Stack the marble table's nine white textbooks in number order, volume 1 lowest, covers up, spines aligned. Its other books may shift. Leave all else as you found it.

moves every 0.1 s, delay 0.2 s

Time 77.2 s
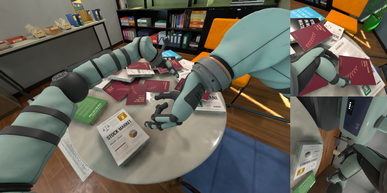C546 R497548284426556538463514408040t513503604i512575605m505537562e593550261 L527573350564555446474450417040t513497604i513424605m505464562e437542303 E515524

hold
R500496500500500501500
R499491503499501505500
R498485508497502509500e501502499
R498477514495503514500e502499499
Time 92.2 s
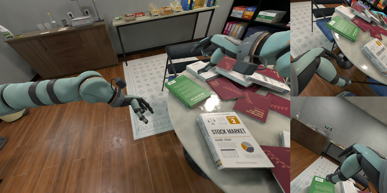C546 R534542325460580544487447584041t513503604i512575605m505537562e602563250 L492577299562555444471450418041t513497604i513424605m505464562e386537283 E515524

L499498498 B536487552
B528490541
B518493527
B508497513
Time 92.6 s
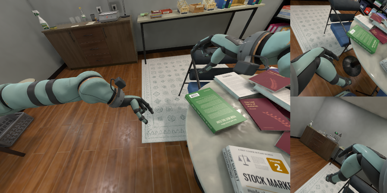C546 R534542324460580544487447584041t513503604i512575605m505537562e602563250 L491577299562555444471450418041t513497604i513424605m505464562e385536282 E515524

hold
hold
hold
hold
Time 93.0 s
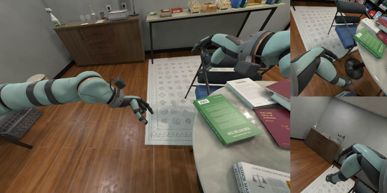C546 R534541324460580545487447584041t513503604i512575605m505537562e603563250 L491577298562555444471450418041t513497604i513424605m505464562e386536282 E515524

hold
hold
hold
E496500
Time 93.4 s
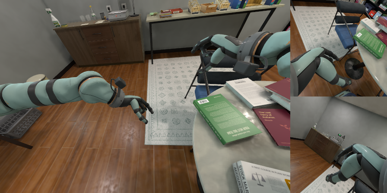C546 R534542325460580544487447584041t513503604i512575605m505537562e603563250 L492577299562555444471450418041t513497604i513424605m505464562e386536282 E515524

R500499499 E479502
E451506
E419510
E389513
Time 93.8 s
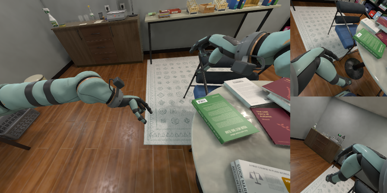C547 R532541325459580544485447583041t513503604i512575605m505537562e602563253 L490577299563555446473450418041t513497604i513424605m505464562e385536280 E514524

E366516
E353517
E349518
E356517
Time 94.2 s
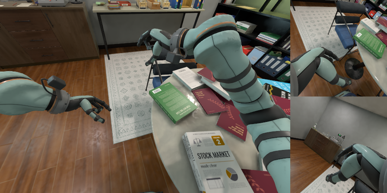C550 R489541332445580524454447571041t513503604i512575605m505537562e582563292 L461576291579555474507450414041t513497604i513424605m505464562e371536233 E489527

E373515
E398512
E431508
hold
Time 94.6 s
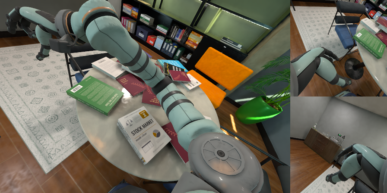C545 R429543310441580489422447532041t513503604i512575605m505537562e528565330 L429578260580555525555450433041t513497604i513424605m505464562e389538161 E452531

hold
hold
hold
hold
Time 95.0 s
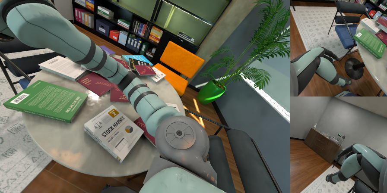C542 R411545291446580475416447512041t513503604i512575605m505537562e502566335 L423580243572555543570450448041t513497604i513424605m505464562e408539137 E439533

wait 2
Rt503502501i500502500
Rt523515500i502512498m500501512
Rt543536491i505525492m498521536
Rt544555475i507536482m498564539
Rt520564462i507530482m499589510
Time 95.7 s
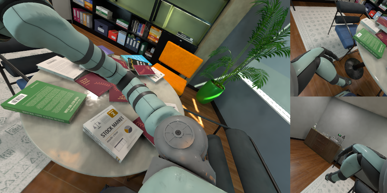C541 R411545291446580475416447512039t519506605i513579605m505536565e502566335 L423580243571555543570450449041t513497604i513424605m505464562e408539137 E439533

Rt494554465i505517488m501572487
Ri503507494m501535480
Rt491512492i502502497m500505495
Rt496502500i500490506m500492506
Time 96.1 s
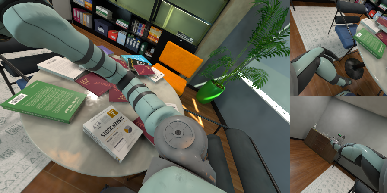C541 R411545291446580475416447512032t561573571i521615587m503619595e502566335 L423580243571555543570450449041t513497604i513424605m505464562e408539137 E439533

Rt501498502i498469510m500473513
Rt501497503i498459505m500457508
Rt502497503i498465498m500458500
Rt503497502i499480493m500471492
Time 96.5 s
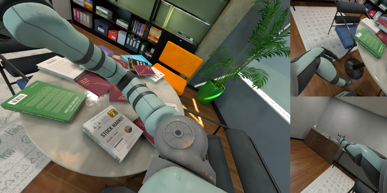C541 R411545291446580475416447512013t551584564i521604593m504615596e502566335 L423580243571555543570450449041t513497604i513424605m505464562e408539137 E439533

Rt502498501
hold
Ri500499499
R504499502500501500500
